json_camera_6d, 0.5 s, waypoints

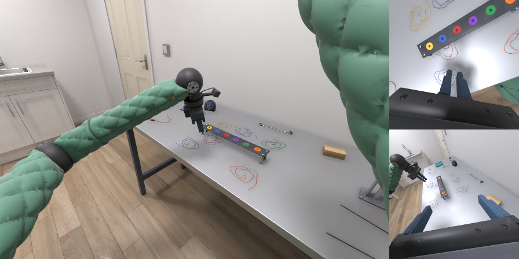R 494 -4 410, -51 0 86, 85 -18 50, 110. L 25 -8 685, 20 70 69, 10 68 -73, 13. Camera 438, 0 -87 -49
{"right": {"position": [0.494, -0.004, 0.410], "rotation": [-0.153, -0.984, -0.092, 0.848, -0.179, 0.499], "gripper": 0.110}, "left": {"position": [0.025, -0.008, 0.685], "rotation": [0.975, -0.213, -0.068, 0.098, 0.681, -0.725], "gripper": 0.013}}

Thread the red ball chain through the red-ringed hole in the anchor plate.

{"right": {"position": [0.495, -0.004, 0.410], "rotation": [-0.154, -0.984, -0.092, 0.848, -0.180, 0.499], "gripper": 0.110}, "left": {"position": [0.069, 0.019, 0.709], "rotation": [0.993, -0.095, -0.072, 0.014, 0.698, -0.716], "gripper": 0.013}}
